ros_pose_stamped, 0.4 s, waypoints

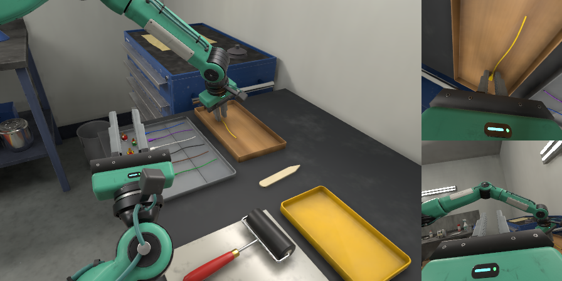R 525 230 248, -34 81 48, 91 41 -5, 24. L 663 656 23, 9 34 -93, -73 -61 -30, 14. Camera 695 -151 483, -6 82 -57, 100 9 2
right_pose: {position: {x: 0.5247, y: 0.2300, z: 0.2479}, orientation: {x: -0.292, y: -0.416, z: -0.456, w: 0.731}}
right_gripper: {position: 0.0237}
left_pose: {position: {x: 0.6631, y: 0.6558, z: 0.0235}, orientation: {x: -0.897, y: 0.403, z: 0.029, w: 0.179}}
left_gripper: {position: 0.0145}

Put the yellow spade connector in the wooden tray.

right_pose: {position: {x: 0.5247, y: 0.2299, z: 0.2479}, orientation: {x: -0.292, y: -0.416, z: -0.456, w: 0.730}}
left_pose: {position: {x: 0.6625, y: 0.6557, z: 0.0336}, orientation: {x: -0.897, y: 0.403, z: 0.029, w: 0.179}}
